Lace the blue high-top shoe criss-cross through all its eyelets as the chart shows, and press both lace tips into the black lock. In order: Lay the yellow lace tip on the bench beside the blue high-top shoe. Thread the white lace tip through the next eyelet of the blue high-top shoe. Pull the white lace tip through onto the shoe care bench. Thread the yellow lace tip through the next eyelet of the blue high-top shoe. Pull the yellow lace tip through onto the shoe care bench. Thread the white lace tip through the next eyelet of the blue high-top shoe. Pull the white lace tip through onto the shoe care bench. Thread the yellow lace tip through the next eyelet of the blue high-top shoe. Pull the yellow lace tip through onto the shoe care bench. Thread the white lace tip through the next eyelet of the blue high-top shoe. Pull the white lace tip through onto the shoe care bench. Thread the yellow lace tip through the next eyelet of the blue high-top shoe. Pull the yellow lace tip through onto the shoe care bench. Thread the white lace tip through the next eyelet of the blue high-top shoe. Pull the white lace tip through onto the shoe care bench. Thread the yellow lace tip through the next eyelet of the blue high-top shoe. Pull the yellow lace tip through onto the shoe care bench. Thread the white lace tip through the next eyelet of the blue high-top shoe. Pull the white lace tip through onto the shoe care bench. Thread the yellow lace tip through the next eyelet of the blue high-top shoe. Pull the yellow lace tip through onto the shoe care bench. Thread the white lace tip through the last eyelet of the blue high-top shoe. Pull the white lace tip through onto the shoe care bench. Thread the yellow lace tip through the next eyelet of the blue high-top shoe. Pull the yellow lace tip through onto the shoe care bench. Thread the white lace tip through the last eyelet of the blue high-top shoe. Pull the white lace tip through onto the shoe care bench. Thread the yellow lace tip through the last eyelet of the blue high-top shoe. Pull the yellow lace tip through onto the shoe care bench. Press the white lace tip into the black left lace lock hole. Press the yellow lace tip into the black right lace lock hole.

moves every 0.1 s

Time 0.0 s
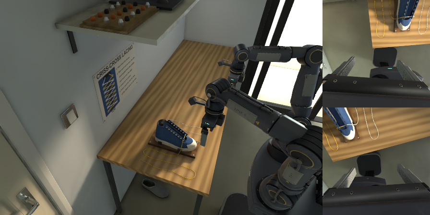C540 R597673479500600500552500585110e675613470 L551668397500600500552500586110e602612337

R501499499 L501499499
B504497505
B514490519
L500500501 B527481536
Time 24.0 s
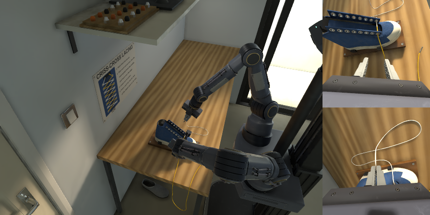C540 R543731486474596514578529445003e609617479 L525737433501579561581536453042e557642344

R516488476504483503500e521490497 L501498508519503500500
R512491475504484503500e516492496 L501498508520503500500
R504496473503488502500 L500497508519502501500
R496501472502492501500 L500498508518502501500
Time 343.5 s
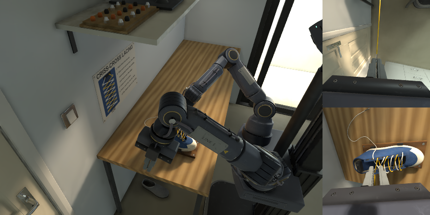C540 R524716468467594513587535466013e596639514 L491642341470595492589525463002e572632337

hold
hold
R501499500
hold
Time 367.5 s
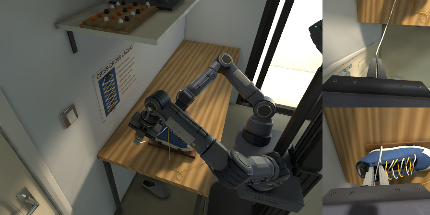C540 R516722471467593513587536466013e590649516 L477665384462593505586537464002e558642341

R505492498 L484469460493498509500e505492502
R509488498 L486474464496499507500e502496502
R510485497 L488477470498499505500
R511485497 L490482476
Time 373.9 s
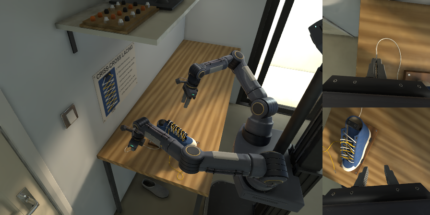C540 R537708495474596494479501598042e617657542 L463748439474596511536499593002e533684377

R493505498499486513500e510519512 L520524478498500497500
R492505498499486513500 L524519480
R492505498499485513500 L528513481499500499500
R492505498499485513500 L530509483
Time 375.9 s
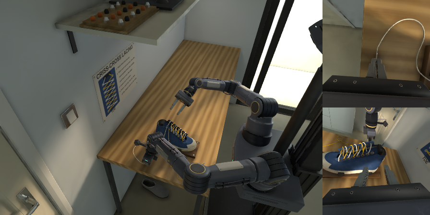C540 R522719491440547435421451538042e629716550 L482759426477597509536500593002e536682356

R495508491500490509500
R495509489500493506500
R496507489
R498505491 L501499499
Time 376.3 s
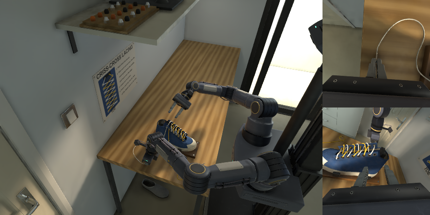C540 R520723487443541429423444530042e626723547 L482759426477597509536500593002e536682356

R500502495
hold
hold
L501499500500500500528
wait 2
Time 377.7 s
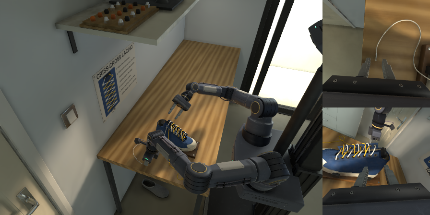C540 R520724486443541429423444530042e626724546 L483754426477597509536500593030e536679356

L513472498500497499500
L522475498500495498500e505484493
L534482498500491497500e506485491
L543490498500488496500e506486492
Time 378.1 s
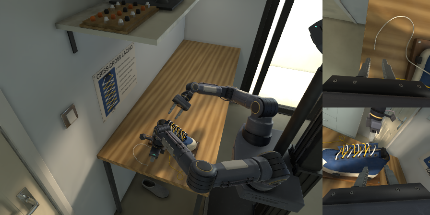C540 R520724486443541429423444530042e626724546 L494745425479598507527499596030e538672352

L552497499500485495500e506486493
L556501499500483494500e505488495
L559503499500482494500e505488496
L558503499500483494500e504490499
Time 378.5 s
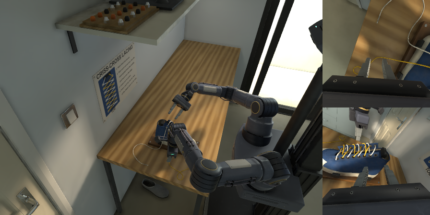C540 R520724486443541429423444530042e626724546 L516746425485599503503498600030e541666350

L559503499500483493500e503491500
L557503500501483493500e502493502
L558503500501483494500e502493503
L557503500500483494500e501493505
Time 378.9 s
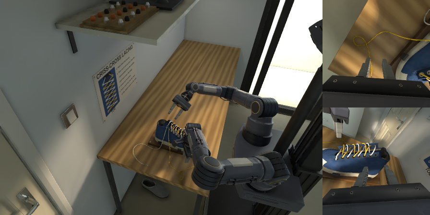C540 R520724486443541429423444530042e626724546 L540747424493600501479498598030e542662350

L551502500500485494500e500495507
L543501500500487495500e499497506
L531501500500491497500e498499504
L521500500500494498500
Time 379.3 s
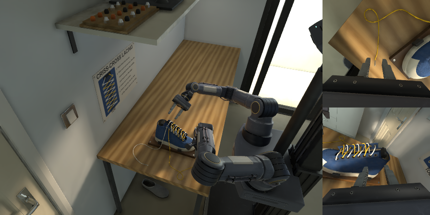C540 R520723486443541429423444530042e625724546 L554748424498600500464500593030e542660353

L511500500
L504500499500499499500
hold
hold
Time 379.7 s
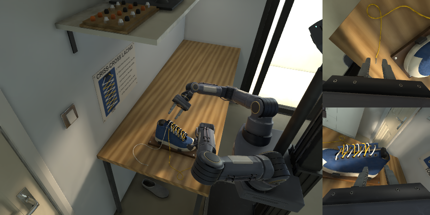C540 R520724486443541429423444530042e625724546 L557748424500600499462500592030e542660353

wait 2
L502504500501500500494
L503509501
L505517502500499500500
L507524503500498500494
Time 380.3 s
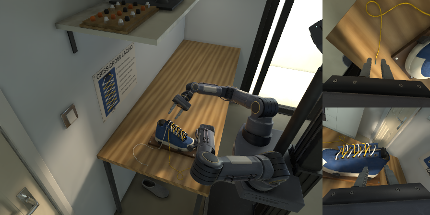C540 R520723486443541429423444530042e625724546 L557751425500600500461500592024e541662355

L507526503e491519511
L506524502500499500500e491519508
L504518501
L503513500
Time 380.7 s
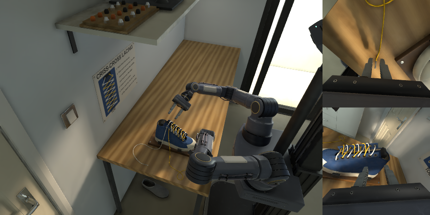C540 R520723486443541429423444530042e625723546 L560761426500600500460500592018e538669359

L501508500
L501504500
hold
L501500499
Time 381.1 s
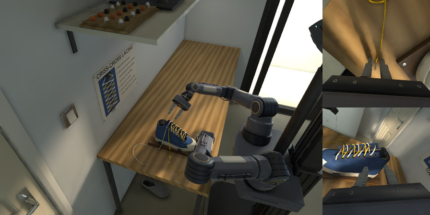C540 R520724486443541429423444530042e626724546 L560764426500600500460500592018e537671360

hold
L500500499500500500494
hold
hold
L501500499501499500494
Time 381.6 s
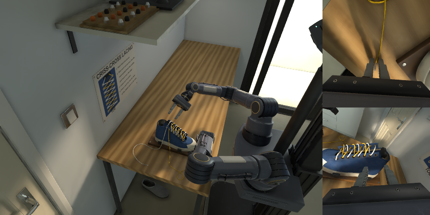C540 R520724486443541429423444530042e626724546 L560764426500600500460500592012e537671360

L501500499501499500496
L501500499500500500497
hold
L500500500500500500497
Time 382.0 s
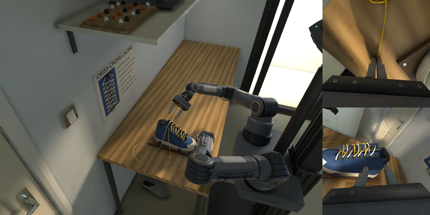C540 R520724486443541429423444530042e626724546 L560764426500600500459500591003e537671359

hold
hold
L501500500
hold
L501500500500500500504
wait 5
L501494499
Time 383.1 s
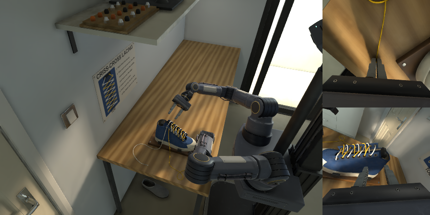C540 R520724486443541429423444530042e626724546 L560764426500600500459500591003e537671360

L500486499
L497474501501499501500
L493467503501496502500e508481491
L484462506502493503500
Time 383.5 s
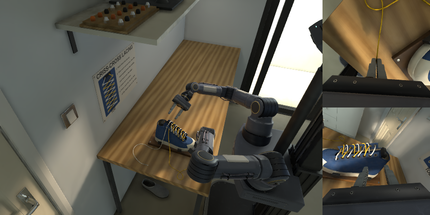C540 R520724486443541429423444530042e626724546 L558755427499600501457499590003e540664357

L476462509504489504500
L468464512505486505500
L463465514506483506500e508485496
L461466515506482506500e506488499
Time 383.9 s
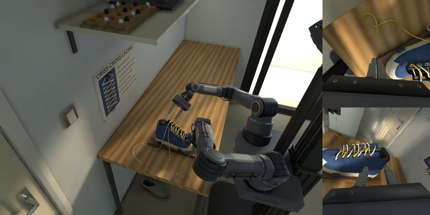C540 R520723486443541429423444530042e625724546 L546740432492599507441490580003e544656354

L460466515506482506500e506488502
L461467515506483506500e505489505
L462467515506483507500e504490507
L462467515506482507500e503490509
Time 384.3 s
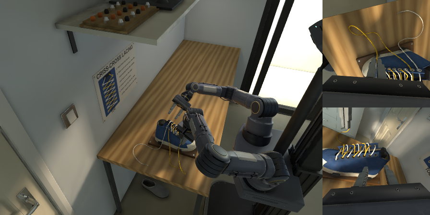C540 R520724486443541429423444530042e626724546 L530726438481598511425478562003e546651355

L461467515506482507500e502491512
L464469516505484506500e501493515
L467473518505485506500e499496519
L477483523504488505500e496500524
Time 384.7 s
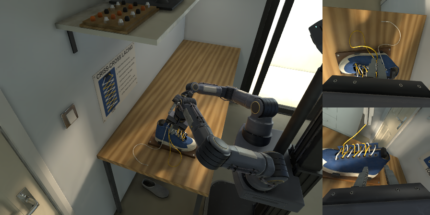C540 R520724486443541429423444530042e626724546 L515714446471595513414468541003e547648362

L487493529503492504500e493504529
L496502534
L502508535
L505510531
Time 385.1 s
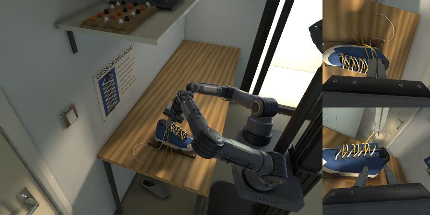C540 R520724486443541429423444530042e626724546 L511714459467593513413464534003e544650374

L504508524
L502505514
L501504507
hold
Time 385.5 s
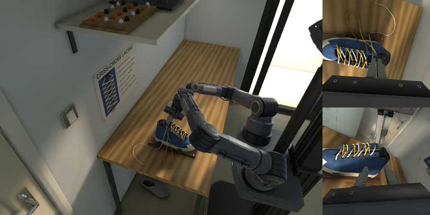C540 R520724487443541429423444530042e626724546 L512717466466593513413464534003e543652381

L501500500
hold
L501499499
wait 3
L500499498
hold
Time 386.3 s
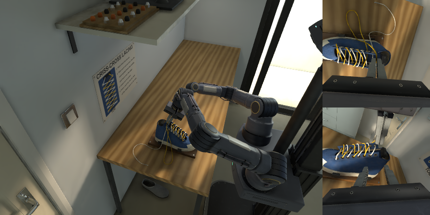C540 R520724487443541429423444530042e626724546 L512717466466593513413464534003e543653382

hold
hold
R501499499500500500494 L501500499501498499500
L501500499503495499500e498504498
L501502499506491498500
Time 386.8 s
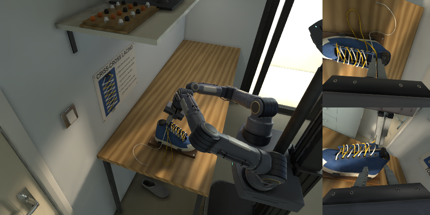C540 R520724487443541429423444530042e626724546 L512717466467593514412464530003e543653381

L502503499507489497500
L501504499508488497500
R500500499500500500494 L500505500507489498500
L498506500505493499500
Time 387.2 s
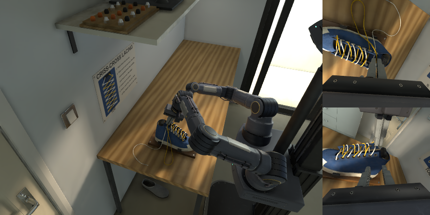C540 R520724487443541429423444530030e626724546 L512719467468593518407465512003e543654379

R501499499500500500494 L498508500
R501499499 L499507500498504501500
R501499499500500500494 L501506499494509502500
L502504498492512503500e498505507
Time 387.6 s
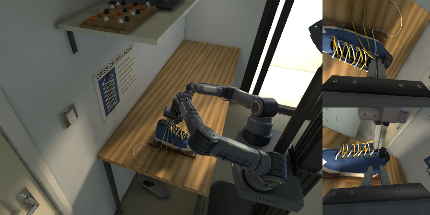C540 R520724487443541429422444530018e626724546 L512722467468593517408465516003e542655380

R501499499500500500495 L503503498492512503500
L503502498494510502500
R500499498 L502501499496507502500
R499499494 L501501499498504501500
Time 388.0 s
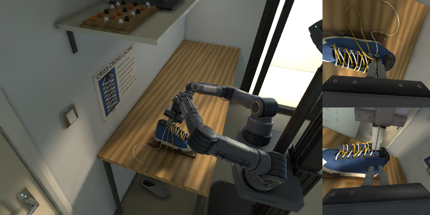C540 R520724487443541429422445530013e625724546 L512723467467593514412464532003e542656382

R497499490 L501500499
R495499485 L501499500
R494499482500500501500 L502499501
R494499482e489501496 L503499504
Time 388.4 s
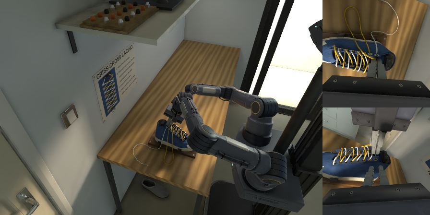C540 R518724481443541429423444530013e622723546 L512723467467593513413464534003e542656383

R496499485e490503495 L503499506
R497499489e492500497 L503499507
R499499493e495499498 L503499506
R500499496 L503499504
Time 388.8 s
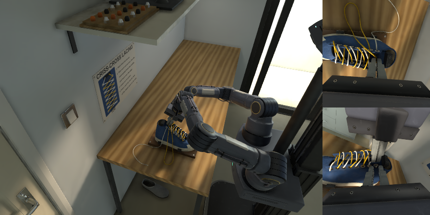C540 R516724477443541429423444530013e620723545 L513724470467593513413464534003e542656385

L503499503
hold
hold
hold
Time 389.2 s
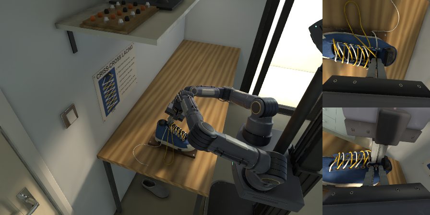C540 R516724477443541429423444530013e619723545 L514723471467593513413464534003e542656386

R501499499500500500496
hold
R500499499500500500496
hold
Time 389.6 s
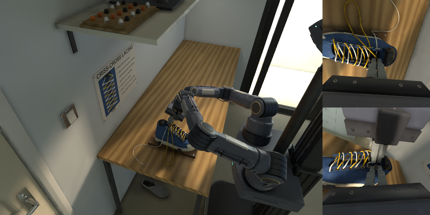C540 R516724477443541429423444530007e619723545 L514723471467593513413464534003e542656386

R501499499501500500497
hold
hold
hold
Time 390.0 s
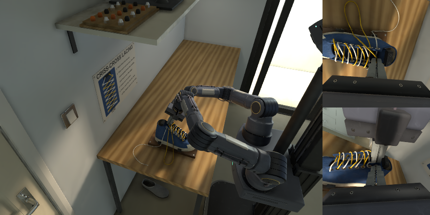C540 R516723477443541429423444530003e619723545 L514723471467593513413464534003e542656386

hold
R500500499500500500497
hold
hold
R501499499500500500504 L501499500500500500510
